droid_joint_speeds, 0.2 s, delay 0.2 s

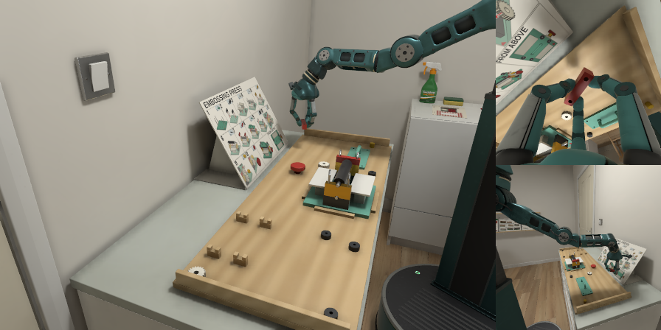R joints 74 52 37 25 -57 139, 287 -573 119, -1 0 -100, -76 65 1, 26, tips 0 -14 154, 22 12 153, -22 13 153. Torso joints 741. Base. Camera 1235 307 528, -55 -72 -42, -79 61 -1

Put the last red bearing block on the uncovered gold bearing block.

[0.00, 0.02, -0.05, 0.01, 0.02, -0.01, 0.92, 0.000, 0.000, 0.000, 0.000, 0.000, 0.000, 0.000, 0.000, 0.000, 0.088, 0.000, 0.000, 0.00]
